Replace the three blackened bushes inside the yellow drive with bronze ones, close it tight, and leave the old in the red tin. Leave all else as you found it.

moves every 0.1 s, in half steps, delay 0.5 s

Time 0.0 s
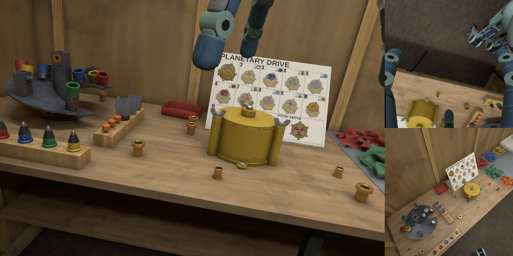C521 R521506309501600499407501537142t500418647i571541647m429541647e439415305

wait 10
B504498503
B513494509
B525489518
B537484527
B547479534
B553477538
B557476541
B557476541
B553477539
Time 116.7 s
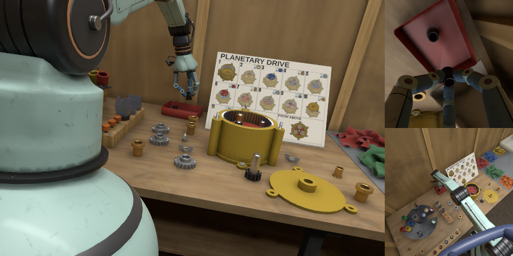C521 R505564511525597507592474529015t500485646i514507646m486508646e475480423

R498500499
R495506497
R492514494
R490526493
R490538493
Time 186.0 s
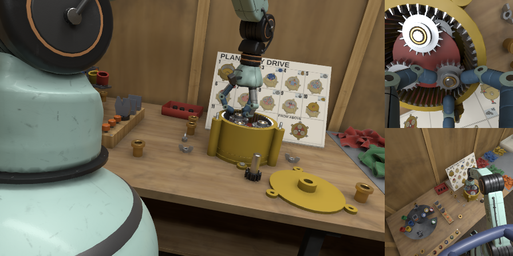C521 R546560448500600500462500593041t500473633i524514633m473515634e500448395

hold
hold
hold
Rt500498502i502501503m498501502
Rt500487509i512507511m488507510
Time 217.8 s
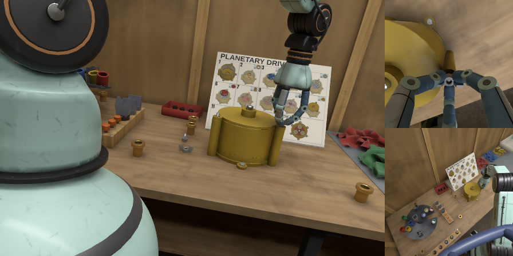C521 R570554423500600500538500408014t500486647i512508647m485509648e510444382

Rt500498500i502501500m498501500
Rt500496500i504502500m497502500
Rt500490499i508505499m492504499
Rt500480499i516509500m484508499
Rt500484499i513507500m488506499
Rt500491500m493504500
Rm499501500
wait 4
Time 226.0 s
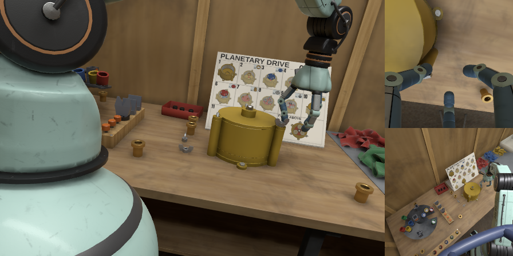C521 R581554421499600500589500454053t500463648i528517647m472517647e517450382

R504500488
R502500488t500504499
R502500488
R499500488t500502499
R498500487
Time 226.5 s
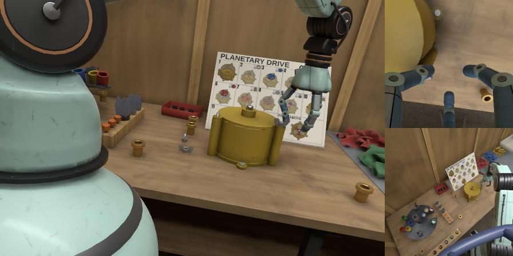C521 R581554421500600500589500454050t500467647i528517647m472517647e517450382

R498500487t500501499
R495500488t500500499
R494500490
R491500491t500498500
R488500489t500498501
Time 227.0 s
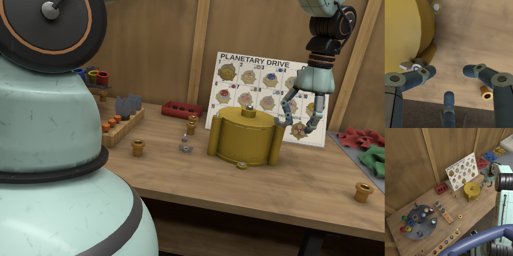C521 R582554418500600500589500454049t500469646i528517647m472517647e517449381

R488500489t500497501
R485500490500498500500
R483500489t500496502
R479500489t500494502
R478500491
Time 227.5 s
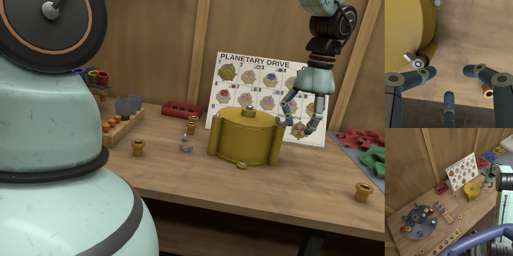C521 R581554416500600500588500453048t500470645i528517647m472517647e516447379

R477502492t500490502
R481502497t500490502
R481504501t500488503
R479504505t500486503
R477504506t500484504
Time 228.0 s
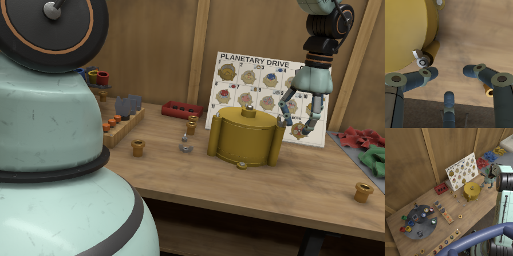C521 R578554415500600500588500452046t500472645i528517647m472517647e514445379

R477504509t500481504
R478504511t500478505
R479502514t500474505
R480502517t500471505
R496500503500500500500t500467506
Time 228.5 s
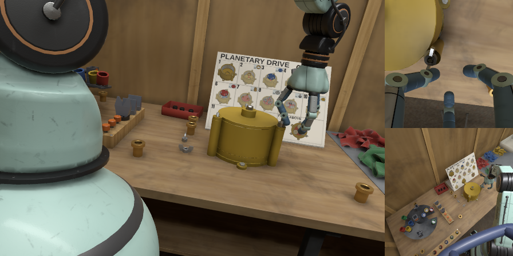C521 R576553414501600500588500453044t500476644i528517647m472517647e513444379

Rt500464506
Rt500465504
R487504507t500466503
Rt500466503
Rt500466502
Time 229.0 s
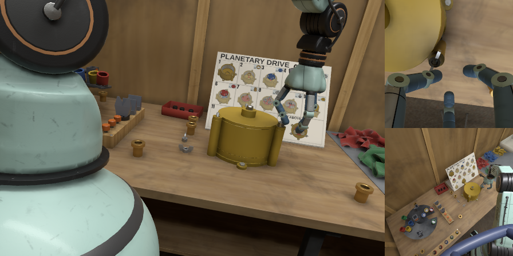C521 R575553415500600500589500453042t500479643i528517647m472517647e512443379

Rt500465502
R490506506t500464502
R497506501t500465502i500499500m500499500
R504500502
R508488506t500477502i499499500m501499500
R493470512t500498500i497498499m504498499
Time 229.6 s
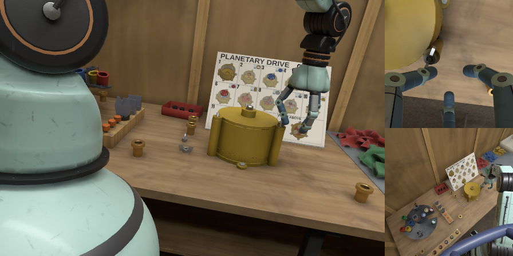C521 R577553414501600501588500453047t500471645i528517647m472517647e513443378

R469458516500502500500t500509499i495497499m505497499
R436466518500506500500t500511498m505497498
R408484520500510500500m503499499
R386496524500512500500t500501500i501501501m498501501
R376500525500512500500t500500501i499500500m500500501
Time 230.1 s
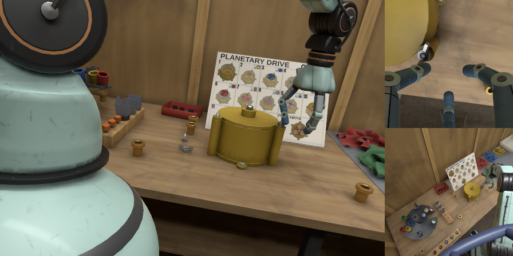C521 R579552413500600500588500453055t500458647i528516647m472516647e514444378

R373500526499512502500t500503500i496498499m504498500
R376498525499512502500t500504500i500500501m500500501
R374500524499512502500t500501500i499500500m501500500
R374504524499512502500t500503499i496498499m504498499
R386522524499510502500t500499500i500499500m500499500
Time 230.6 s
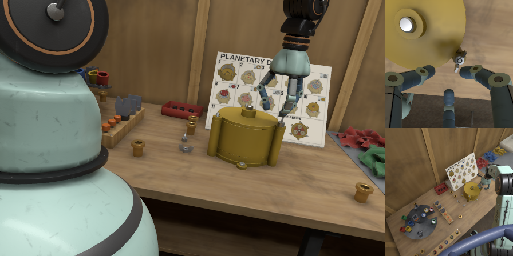C521 R561546418501600500585499448042t500468646i524514646m476514645e501435378

R396544522500510500500t500503499i496498499m504498499
R425558515502510501500t500503500i497498499m503498499
R453560507501508503500
R478556502t500501501i504502501m496502501
R490556502
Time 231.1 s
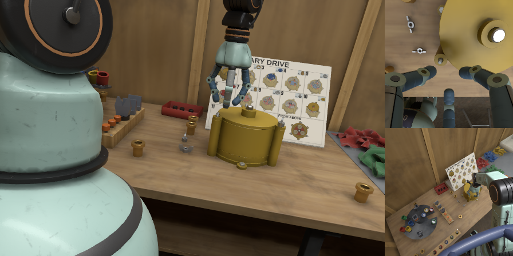C521 R527546425501600500579499439038t500470646i522513646m478513646e484426376

R497548501t500499501
R500536500
R500522500
hold
hold
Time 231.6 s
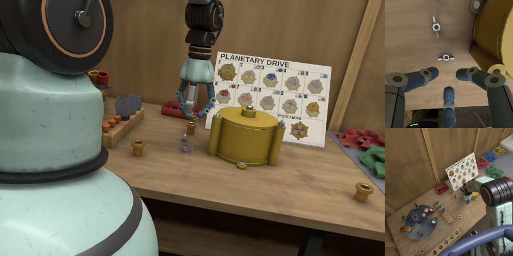C521 R509560428501600500574499433031t500473646i519511645m481511645e481429383

R500508500500498500500
R498520499500496500500
R497538501500494500500
R496550500500490500500
R496556500
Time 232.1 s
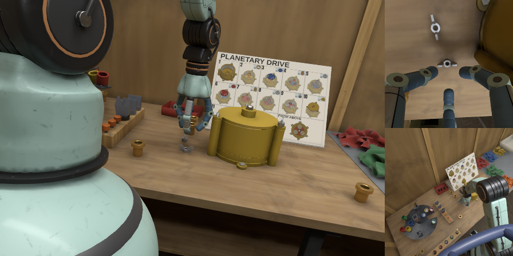C521 R508569428500600500574500433038t500472647i523513646m477513646e483434389

R498552499t500506499i497498500m504498500
R500540500501498498500t500506499
R500524500t500505500i496498500m504498500
R500512500500500500500t500504500i496498500m504498500
Rt500504500m504498500
